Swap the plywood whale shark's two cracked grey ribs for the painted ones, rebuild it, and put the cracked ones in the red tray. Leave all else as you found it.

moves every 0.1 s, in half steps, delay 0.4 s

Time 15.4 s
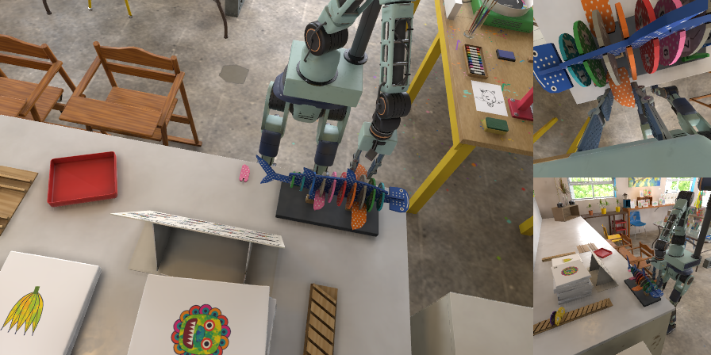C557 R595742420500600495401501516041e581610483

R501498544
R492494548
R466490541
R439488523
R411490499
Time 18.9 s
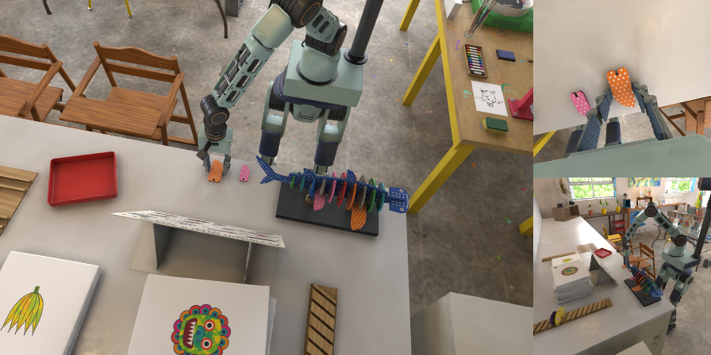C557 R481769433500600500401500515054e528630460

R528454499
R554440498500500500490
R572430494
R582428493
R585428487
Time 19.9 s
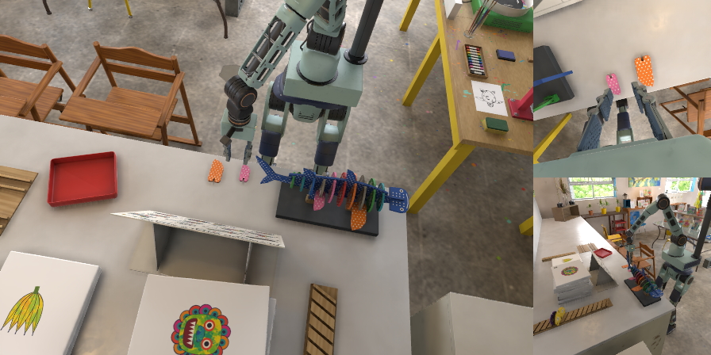C557 R500747431499600500401499515044e547615472

R580430459
R581432456
R585438449
R584448443504500497500
R585466433
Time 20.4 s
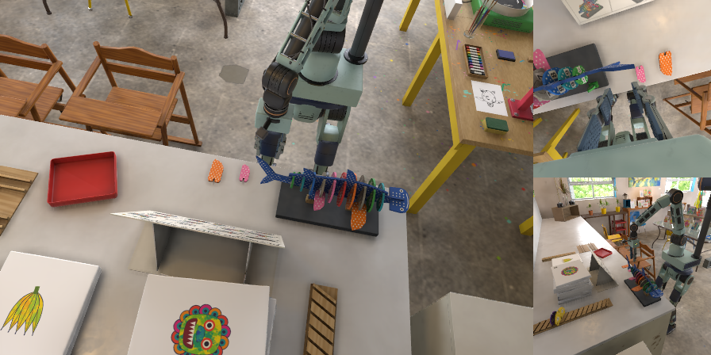C557 R523726423499600501401499515044e559607485

R584486427
R575516422e534530434
R560542424
R544560440
R528566461
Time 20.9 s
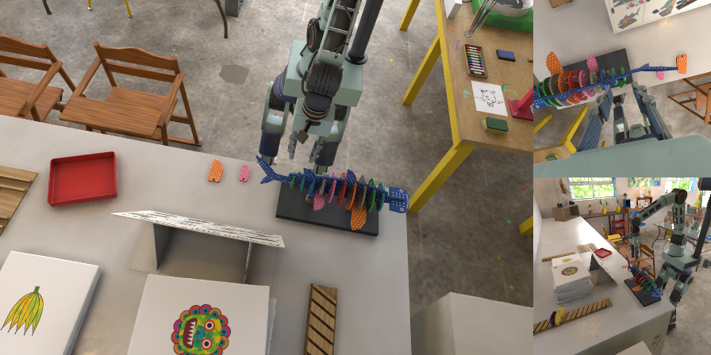C557 R545711408500600503401499516044e565607484

R512554482498500499500
R502534492
R499516497
hold
hold
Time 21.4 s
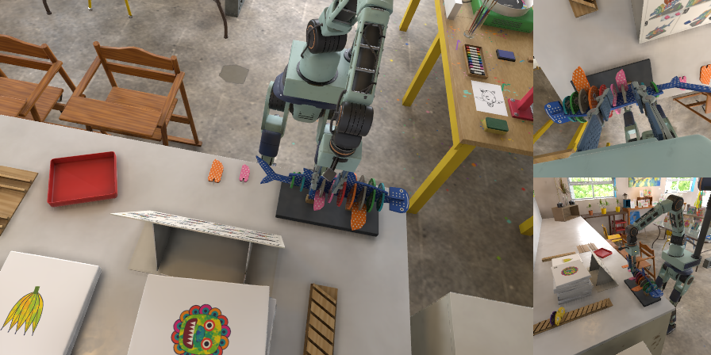C557 R560722391500600504401499515044e572616467

hold
R497516501
R497534501503500499500
R498552499504502500500
R498562499503502499500
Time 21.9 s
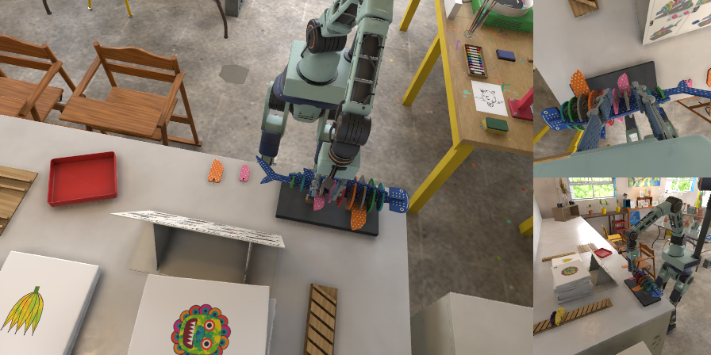C557 R561727390500600503401500516044e572618465

R500554500
R500536500
R500516500
R499508502
hold
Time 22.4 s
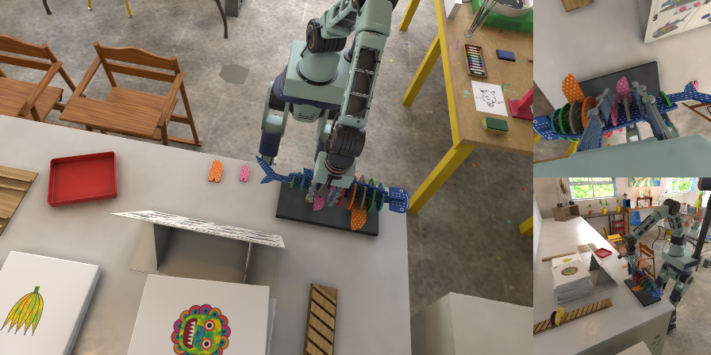C557 R560737390501600506401500516044e572622460

hold
hold
R500500500500500500474
hold
hold
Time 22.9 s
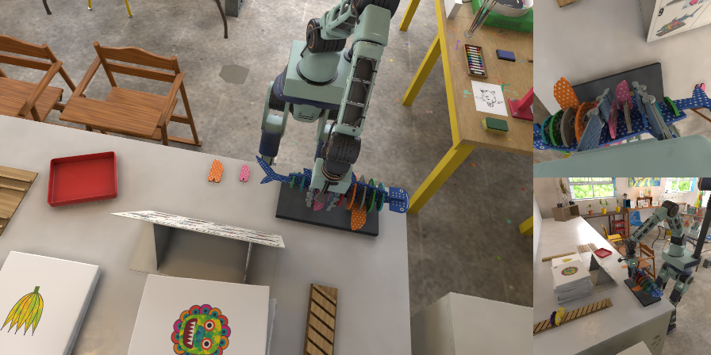C557 R560742390501600505401500516044e572624457

hold
hold
hold
hold
hold
R497500489
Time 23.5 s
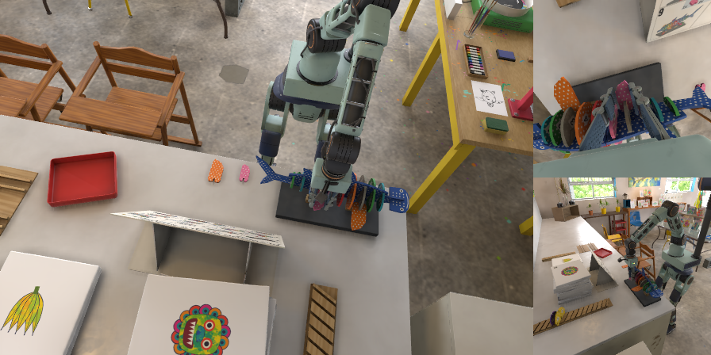C557 R560742390501600505401500516029e572624457

R496500477
R497502469
R494500465
R493496459
R488486459
R481462469
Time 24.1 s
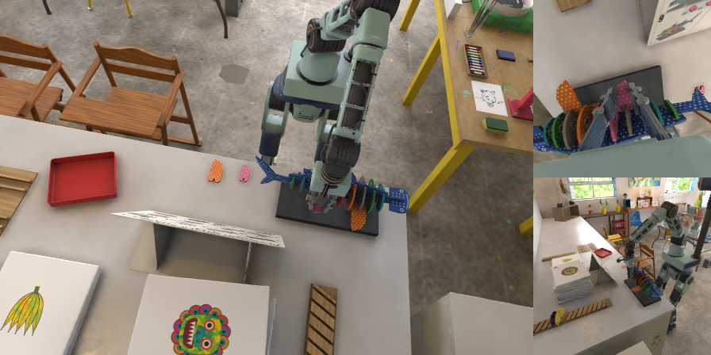C557 R559742387501600506401500516029e572625456

R472436485
R462412507
R457402524
R453402531499500502500
R449406531
